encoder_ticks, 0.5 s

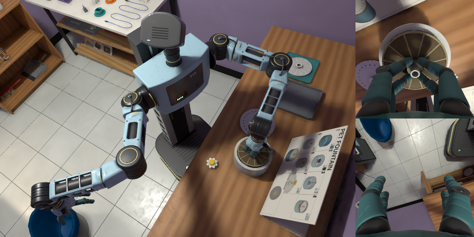R joints 101 26 81 85 81 95 -22, 216 -671 226, 0 0 -100, 0 100 0, 112, tips 19 -66 131, 19 66 131, -19 66 131, -19 -66 131. L joints 84 30 -89 96 -95 88 -23, 474 81 117, 1 0 -100, 2 -100 0, 8, tips 19 13 130, 19 -11 130, -19 -12 130, -19 13 131. Torso joints 603. Base. Camera 712 -353 1201, -48 22 -85, 60 78 -14
3196,2338,2975,3019,2964,3124,1798,112,19,-66,131,19,66,131,-19,66,131,-19,-66,131,3009,2390,1035,3141,963,3052,1785,8,19,13,130,19,-11,130,-19,-12,130,-19,13,131,603,0,0,2048

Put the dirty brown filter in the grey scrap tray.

3196,2337,2973,3021,2964,3125,1797,112,19,-66,131,19,66,131,-19,66,131,-19,-66,131,3075,2490,1068,3212,1033,3112,1756,0,19,8,128,19,0,125,-19,-2,126,-19,1,126,602,0,0,2048
